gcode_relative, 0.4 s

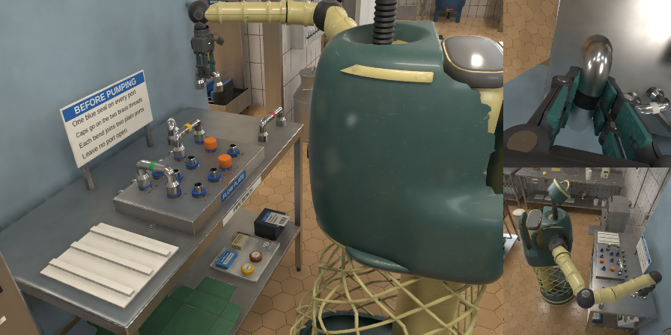R 721 -615 212, 0 0 -100, 19 98 0, 27. Base. Camera 51 925 750, 27 -81 -51, -96 -28 -6

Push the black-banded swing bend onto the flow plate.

G91 G1 X-26.4 Y76.2 Z26.5 A-0.2 B0.1 C12.5 S16.0
